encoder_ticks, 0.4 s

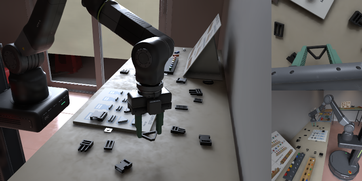R joints 16 50 66 0 64 42, 622 -233 61, 0 0 -100, 85 53 0, 48. Torso joints 395. Base. Camera 737 -823 457, -23 88 -41, 97 25 0
2233,2622,2794,2047,2772,2525,48,395,0,0,2048

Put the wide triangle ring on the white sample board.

2166,2498,3028,2046,2663,2170,37,395,0,0,2048
